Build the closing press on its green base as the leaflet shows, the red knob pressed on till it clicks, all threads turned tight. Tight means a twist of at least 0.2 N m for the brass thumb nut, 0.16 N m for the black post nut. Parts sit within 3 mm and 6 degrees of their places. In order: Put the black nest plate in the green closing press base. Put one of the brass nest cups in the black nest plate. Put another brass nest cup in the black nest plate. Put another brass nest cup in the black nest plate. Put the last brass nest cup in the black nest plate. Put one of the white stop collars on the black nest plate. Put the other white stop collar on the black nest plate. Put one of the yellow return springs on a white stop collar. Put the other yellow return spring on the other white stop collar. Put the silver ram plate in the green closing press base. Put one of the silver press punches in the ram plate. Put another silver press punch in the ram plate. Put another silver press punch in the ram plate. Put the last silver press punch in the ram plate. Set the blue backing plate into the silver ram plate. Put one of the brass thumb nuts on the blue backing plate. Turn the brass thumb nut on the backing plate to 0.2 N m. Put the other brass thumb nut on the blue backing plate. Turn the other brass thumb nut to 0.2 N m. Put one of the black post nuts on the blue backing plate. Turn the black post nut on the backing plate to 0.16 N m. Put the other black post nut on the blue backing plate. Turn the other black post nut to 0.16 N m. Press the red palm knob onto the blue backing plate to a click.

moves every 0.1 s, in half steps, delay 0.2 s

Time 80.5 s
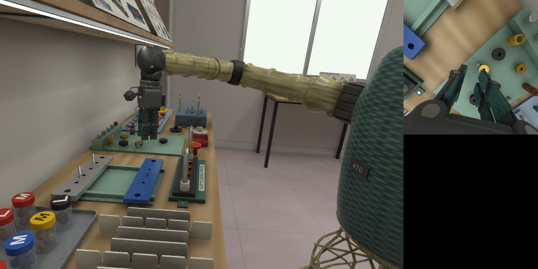C518 R454565445497600501460498592027e535514531

R429486501500540498500e464492460
R445490500500530500500e471494467
R460498498500522502500e483496479
R478504499501512504500e491504491
R490504498501506504500e495504495
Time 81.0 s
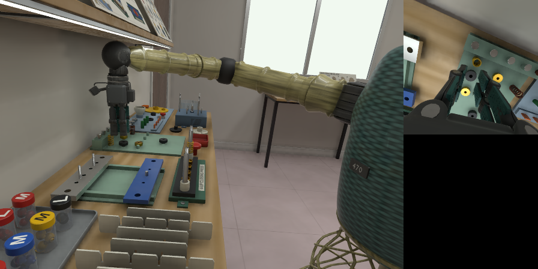C518 R434563447502600500497500600027e526513521

R496502497500502502500
hold
hold
hold
hold
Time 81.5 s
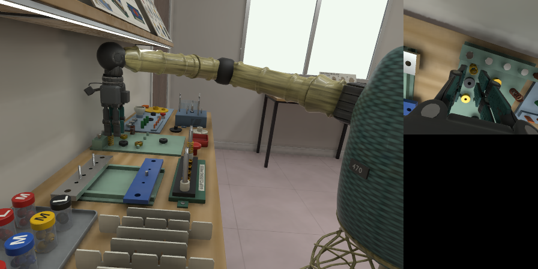C518 R431564447500600500502500600027e526513521

R500510500
R502520502
R502520500
R500512498
R500504498
hold
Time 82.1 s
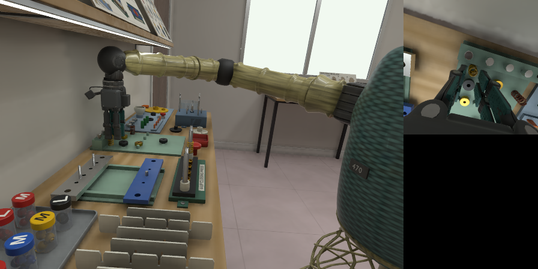C518 R431568447500600500502500600027e526514521

R500500500500500500486
hold
hold
hold
hold
